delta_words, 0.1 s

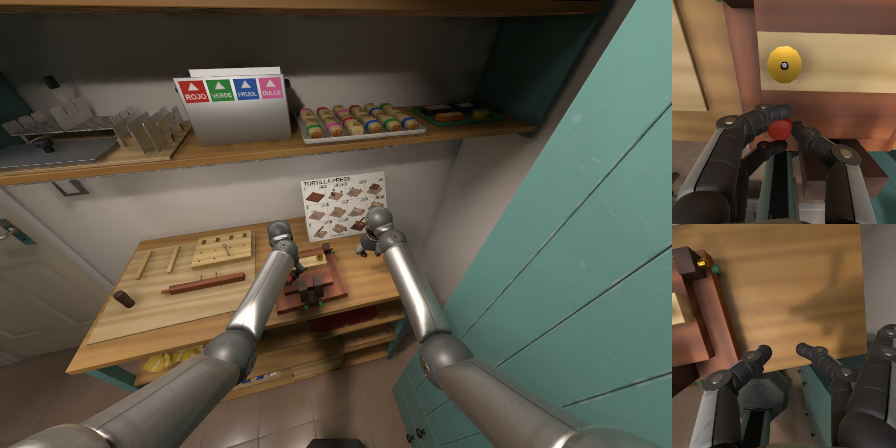R 131 637 558, 4 95 30, 99 -8 14, 27, tips 0 -23 145, 23 101 130, 0 22 147, -23 101 131. L -176 711 500, 0 100 -2, 98 0 21, 22, tips 0 16 143, 23 -2 141, 0 -24 147, -23 -2 141. Base. Head 0 41. Camera 810, 0 66 75, 100 0 0

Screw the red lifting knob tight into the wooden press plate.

R right 0 tipaway 0 close 1t500500500i500502498m500500500r500502498 L left 3 near 2 cw 28 tipright 1 close 15t500482492i500497502m500520494r500497502 B500500500
